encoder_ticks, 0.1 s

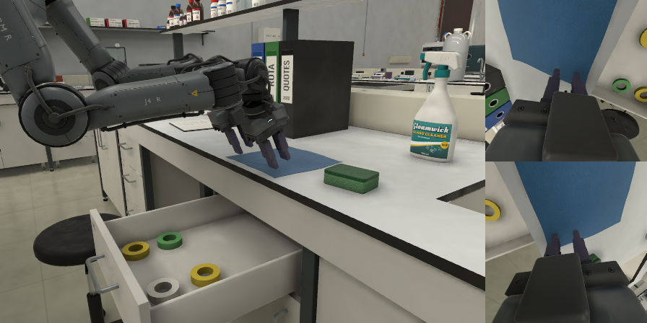R joints 13 -1 -6 90 -21 -79 -78, 574 -149 289, 39 10 -91, 88 24 40, 28. L joints 27 4 -46 83 -21 -87 -10, 534 1 290, 40 10 -91, -88 -23 -41, 26. Torso joints 556. Base. Camera 265 -859 505, 29 92 -28, 95 -30 -2
2194,2039,1975,3075,1814,1154,1165,28,2357,2092,1520,2992,1810,1061,1939,26,556,0,0,2048

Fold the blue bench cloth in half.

2267,2019,1979,2991,1813,1092,1162,28,2359,2031,1637,2928,1768,1044,1871,26,556,0,0,2048
